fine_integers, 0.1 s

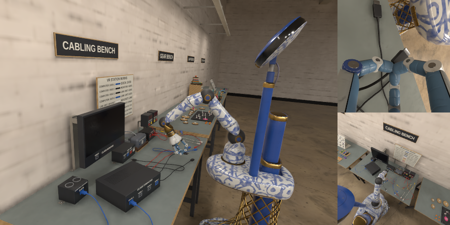R 389 94 94, -55 -11 -83, -57 78 27, 0, tips 0 -9 133, 5 3 130, -7 6 134. Base. Camera 107 1371 702, 29 -93 -24, -95 -31 6
38936,9433,9366,8805,-23962,-1188,25,0,-881,13328,506,306,13049,-746,611,13353,0,0,0

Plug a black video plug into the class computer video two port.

38880,11342,9543,6845,-24617,-1858,1158,0,854,11863,-1395,-796,11196,1503,-840,10999,0,2,0
